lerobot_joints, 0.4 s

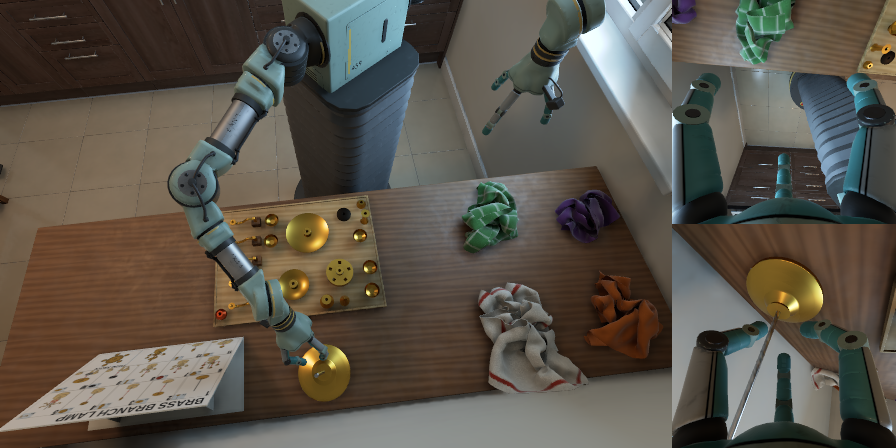R joints 72 74 -97 73 -98 36 82, 550 -598 110, 56 -1 -83, 3 100 0, 43, tips 0 -30 147, 25 15 146, -26 15 146. L joints 110 29 -88 99 -113 121 -60, 471 113 397, 0 0 -100, 0 -100 0, 142, tips 0 82 147, 71 -41 147, -71 -41 147. Torso joints 467. Base. Camera 623 -553 1010, -31 25 -92, 66 75 -2
{"right_j1.pos": 71.5, "right_j2.pos": 73.7, "right_j3.pos": -97.1, "right_j4.pos": 73.1, "right_j5.pos": -97.6, "right_j6.pos": 35.6, "right_j7.pos": 82.4, "right_grip.pos": 30, "right_thumb_x.pos": 0.0, "right_thumb_y.pos": -29.7, "right_thumb_z.pos": 146.7, "right_index_x.pos": 25.5, "right_index_y.pos": 14.7, "right_index_z.pos": 146.1, "right_middle_x.pos": -25.6, "right_middle_y.pos": 14.8, "right_middle_z.pos": 146.4, "left_j1.pos": 109.9, "left_j2.pos": 28.8, "left_j3.pos": -88.4, "left_j4.pos": 99.2, "left_j5.pos": -112.6, "left_j6.pos": 121.2, "left_j7.pos": -59.6, "left_grip.pos": 100, "left_thumb_x.pos": 0.0, "left_thumb_y.pos": 82.0, "left_thumb_z.pos": 146.6, "left_index_x.pos": 71.1, "left_index_y.pos": -41.0, "left_index_z.pos": 146.5, "left_middle_x.pos": -71.1, "left_middle_y.pos": -41.1, "left_middle_z.pos": 146.5, "t1.pos": 466.5, "forward.pos": 0.0, "left.pos": 0.0, "turn_left.pos": 0.0}

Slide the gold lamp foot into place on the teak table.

{"right_j1.pos": 65.9, "right_j2.pos": 64.6, "right_j3.pos": -94.0, "right_j4.pos": 58.5, "right_j5.pos": -87.6, "right_j6.pos": 32.9, "right_j7.pos": 72.0, "right_grip.pos": 31, "right_thumb_x.pos": 0.0, "right_thumb_y.pos": -29.8, "right_thumb_z.pos": 146.1, "right_index_x.pos": 25.8, "right_index_y.pos": 14.8, "right_index_z.pos": 146.2, "right_middle_x.pos": -25.9, "right_middle_y.pos": 14.7, "right_middle_z.pos": 146.2, "left_j1.pos": 109.9, "left_j2.pos": 28.8, "left_j3.pos": -88.4, "left_j4.pos": 99.3, "left_j5.pos": -112.6, "left_j6.pos": 121.3, "left_j7.pos": -59.5, "left_grip.pos": 100, "left_thumb_x.pos": 0.0, "left_thumb_y.pos": 82.0, "left_thumb_z.pos": 146.6, "left_index_x.pos": 71.1, "left_index_y.pos": -41.0, "left_index_z.pos": 146.5, "left_middle_x.pos": -71.1, "left_middle_y.pos": -41.1, "left_middle_z.pos": 146.5, "t1.pos": 466.5, "forward.pos": 0.1, "left.pos": 0.1, "turn_left.pos": 0.0}
